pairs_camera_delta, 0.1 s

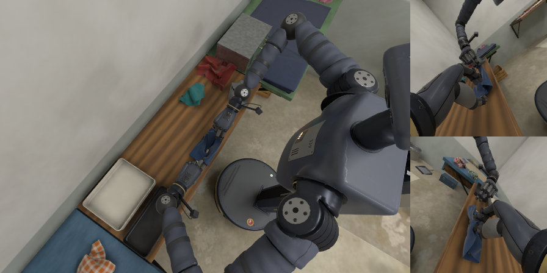R 73 -2 866, -25 61 75, -49 59 -64, 0, tips 17 45 122, 25 56 126, 6 53 125, -10 43 56, -22 42 51. L -23 146 813, 24 -8 97, -51 83 20, 37, tips 15 -21 125, 24 -73 126, 6 -73 126, -10 -40 66, -21 -39 60. Base. Camera 876, 7 -38 -92

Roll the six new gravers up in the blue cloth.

R: position x=+0 y=+0 z=+0 grip=+1 thumb thumb_x=+0 thumb_y=+16 thumb_z=-7 index index_x=-3 index_y=-12 index_z=-5 middle middle_x=+0 middle_y=-9 middle_z=-5 little little_x=+0 little_y=+0 little_z=+0 | L: position x=-7 y=+4 z=-3 rotation rx=+0.0 ry=-0.3 rz=-0.7 grip=+3 thumb thumb_x=-1 thumb_y=+2 thumb_z=+0 index index_x=+0 index_y=-1 index_z=+0 middle middle_x=+0 middle_y=-2 middle_z=+0 ring ring_x=+0 ring_y=+0 ring_z=+0 little little_x=+0 little_y=+0 little_z=+0 | base forward=+0 left=+0 turn_left=+0.0
